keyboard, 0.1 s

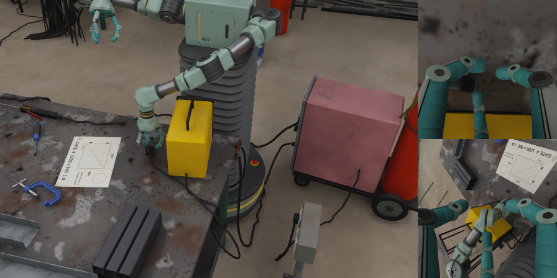R -400 790 1484, 3 73 -68, 19 67 72, 62, tips 0 -39 147, 34 19 146, -34 19 147. L -241 1222 1361, 1 100 -4, -39 4 92, 39, tips 0 22 143, 25 4 141, -19 -29 144. Camera 2003, 0 66 75, 100 -1 0

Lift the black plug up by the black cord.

L> a1 s2 k1 e5 z28 index -1 3 0 middle 2 0 0
